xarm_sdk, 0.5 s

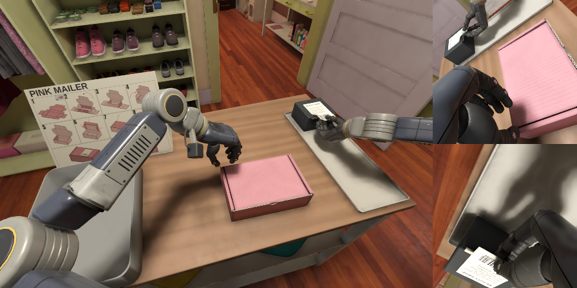R 651 -305 80, 99 -4 -11, -11 1 -99, 0, tips 15 41 124, 21 52 126, 4 52 126, -13 47 121, -27 49 109. L 489 123 150, -1 0 -100, -18 98 0, 26, tips 15 -27 124, 21 -67 125, 4 -67 125, -13 -68 121, -28 -70 109. Base. Camera 154 183 584, 68 -8 -73, -18 -98 -5
right.set_servo_cartesian([650.8, -305.2, 80.3, -96.1, 0.2, -92.5])
right.set_gripper_position(0)
right.move_thumb(14.9, 40.6, 124.3)
right.move_index(20.7, 51.8, 125.8)
right.move_middle(4.3, 52.0, 125.9)
right.move_ring(-12.8, 46.6, 121.5)
right.move_little(-27.5, 49.4, 109.0)
left.set_servo_cartesian([489.3, 123.2, 150.1, -179.9, -0.3, -169.6])
left.set_gripper_position(228)
left.move_thumb(14.6, -26.7, 124.3)
left.move_index(20.9, -67.5, 125.4)
left.move_middle(4.3, -67.4, 124.9)
left.move_ring(-12.6, -68.2, 121.4)
left.move_little(-27.7, -70.1, 109.1)
base.move(0.0, 0.0, 0.0)

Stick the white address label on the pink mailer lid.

right.set_servo_cartesian([624.6, -307.0, 102.9, -96.1, 0.3, -92.6])
right.move_thumb(16.0, 50.7, 121.5)
right.move_index(20.2, 46.4, 124.0)
right.move_middle(4.6, 48.7, 123.9)
right.move_ring(-12.8, 46.5, 121.4)
right.move_little(-27.5, 49.3, 109.0)
left.set_servo_cartesian([489.0, 123.1, 150.3, -179.9, -0.3, -169.6])
left.set_gripper_position(229)
left.move_thumb(14.7, -26.4, 124.4)
left.move_index(21.0, -67.3, 124.9)
left.move_middle(4.3, -67.2, 124.8)
left.move_ring(-12.7, -68.2, 121.4)
left.move_little(-27.8, -69.9, 109.1)
